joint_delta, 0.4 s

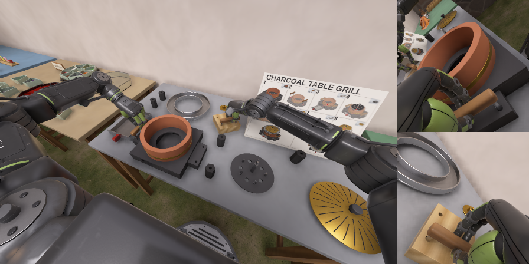R joints 81 14 -88 76 56 -46 36, 604 73 78, 14 12 -98, 79 59 18, 13, tips 15 31 124, 24 60 125, 6 60 125, -10 41 57, -22 41 52. L joints 86 80 -95 73 138 -90 -102, 385 449 83, 0 -16 -99, 2 99 -16, 11, tips 16 -34 123, 24 -61 124, 8 -61 124, -10 -43 56, -22 -42 51. Torso joints 402. Base. Head 23 48. Camera 94 32 519, 62 26 -74, 39 -92 0

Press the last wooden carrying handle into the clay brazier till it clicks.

R500495500492503501495487t502520493i498491497m500492497r499502499l500501499 L484492493489502509484489t505459477i496521491m497520490r500500500l500500500 B500500500 E499500
